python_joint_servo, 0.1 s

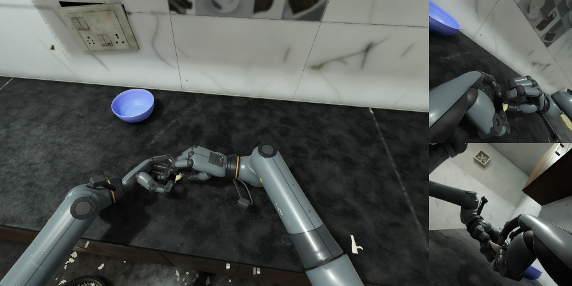R joints 19 32 -27 89 128 -62 -84, 484 7 68, -5 81 -58, 6 58 81, 0, tips 17 33 107, 25 55 109, 6 44 68, -13 42 60. L joints -15 13 -21 119 55 -40 41, 471 8 66, 2 -97 -22, -99 -6 16, 15, tips 17 -24 108, 26 -68 109, 6 -44 75, -13 -40 67. Torso joints 675. Camera 211 -139 584, 60 9 -80, 14 -99 -1
right.servo_j([0.331, 0.557, -0.474, 1.560, 2.229, -1.090, -1.473])
right.gripper.move(0.000)
right.move_thumb(0.017, 0.033, 0.107)
right.move_index(0.025, 0.055, 0.109)
right.move_middle(0.006, 0.044, 0.068)
right.move_ring(-0.013, 0.042, 0.060)
left.servo_j([-0.258, 0.221, -0.370, 2.085, 0.954, -0.698, 0.710])
left.gripper.move(0.015)
left.move_thumb(0.017, -0.024, 0.108)
left.move_index(0.026, -0.068, 0.109)
left.move_middle(0.006, -0.044, 0.075)
left.move_ring(-0.013, -0.040, 0.067)
torso.move(0.675)

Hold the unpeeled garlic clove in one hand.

right.move_thumb(0.018, 0.035, 0.107)
right.move_index(0.025, 0.052, 0.107)
left.servo_j([-0.258, 0.219, -0.372, 2.083, 0.951, -0.697, 0.711])
